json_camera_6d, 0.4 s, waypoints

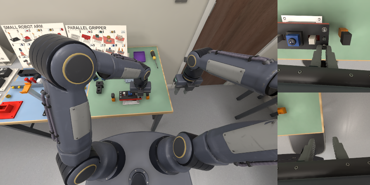R 222 -3 589, 0 53 85, 100 -6 4, 40. L 9 22 684, 0 53 85, 100 0 0, 9. Base. Head -4 58. Camera 670, 0 -53 -85
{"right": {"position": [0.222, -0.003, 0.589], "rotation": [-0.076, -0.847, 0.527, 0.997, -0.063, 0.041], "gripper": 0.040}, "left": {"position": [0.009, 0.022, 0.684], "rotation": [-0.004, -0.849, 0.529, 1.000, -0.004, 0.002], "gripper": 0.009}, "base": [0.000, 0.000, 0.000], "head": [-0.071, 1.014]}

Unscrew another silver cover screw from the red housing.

{"right": {"position": [0.221, -0.003, 0.589], "rotation": [-0.076, -0.847, 0.527, 0.997, -0.063, 0.041], "gripper": 0.040}, "left": {"position": [0.014, 0.020, 0.685], "rotation": [-0.812, -0.497, 0.306, 0.584, -0.692, 0.425], "gripper": 0.006}, "base": [0.000, 0.000, 0.000], "head": [-0.072, 1.013]}
